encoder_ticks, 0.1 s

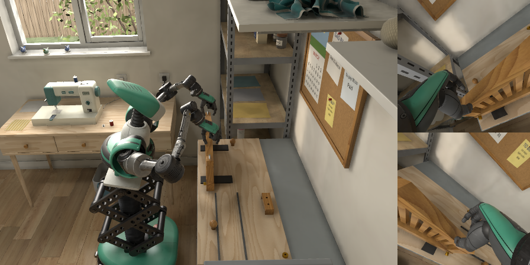R joints 125 45 -74 119 83 -100 71, 459 -99 257, 0 -2 -100, 100 0 0, 26, tips 16 18 125, 16 72 126, 7 45 65, -10 43 56, -22 41 52. L joints 109 69 -59 126 82 -98 56, 452 228 239, 1 -2 -100, -100 -4 -1, 24, tips 15 -20 125, 15 -73 126, 7 -44 65, -10 -41 57, -22 -42 52. Torso joints 171. Base. Camera 427 -1522 1185, -2 85 -52, 100 0 -3
3466,2562,1204,3397,2988,910,2854,26,16,18,125,16,72,126,7,45,65,-10,43,56,-22,41,52,3290,2837,1375,3482,2984,933,2685,24,15,-20,125,15,-73,126,7,-44,65,-10,-41,57,-22,-42,52,171,0,0,2048

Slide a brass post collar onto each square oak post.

3473,2533,1200,3292,2965,903,2799,30,15,16,125,16,77,126,7,44,73,-10,41,60,-21,39,58,3337,2741,1374,3383,2955,855,2712,30,15,-16,125,15,-78,126,7,-44,71,-10,-41,62,-21,-40,58,170,0,0,2048
